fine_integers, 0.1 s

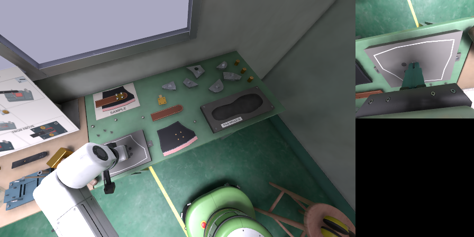R 634 363 39, 21 0 -98, 0 100 0, 3. Base. Head -22 67. Camera 496 173 553, 36 -15 -92, -38 -93 0
63352,36283,3854,40,29300,-41,284,0,0,0,-3853,11686

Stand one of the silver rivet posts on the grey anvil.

63359,36294,3722,36,29306,-29,1384,4,-4,2,-3837,11680
